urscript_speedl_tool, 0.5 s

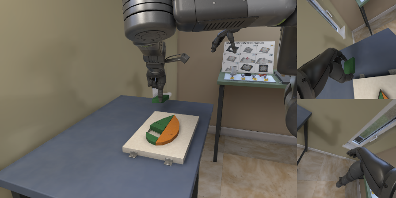R 399 132 1132, 0 100 0, -76 0 65, 96, tips 15 -12 123, 21 106 124, 4 106 125, -13 107 122, -28 104 102. L 41 268 806, 0 100 4, -8 4 -100, 30, tips 15 -15 124, 15 -76 125, 6 -43 65, -10 -41 57, -22 -40 52. Camera 1201, -1 33 94, 100 3 0

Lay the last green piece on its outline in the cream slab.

speedl(in_tool([0.000, 0.000, 0.000, 0.00, 0.00, 0.00]), a=5) # right
rq_move(0) # right
set_thumb([0.000, 0.000, 0.000]) # right
set_index([0.000, 0.000, 0.000]) # right
set_middle([0.000, 0.000, 0.000]) # right
set_ring([0.000, 0.000, 0.000]) # right
set_little([0.000, 0.000, 0.000]) # right
speedl(in_tool([-0.001, 0.094, -0.005, 0.05, 0.06, 0.75]), a=5) # left
rq_move(214) # left
set_thumb([0.000, 0.000, 0.000]) # left
set_index([0.000, 0.000, 0.000]) # left
set_middle([0.000, -0.001, -0.003]) # left
set_ring([0.000, -0.002, -0.003]) # left
set_little([0.000, 0.000, 0.000]) # left
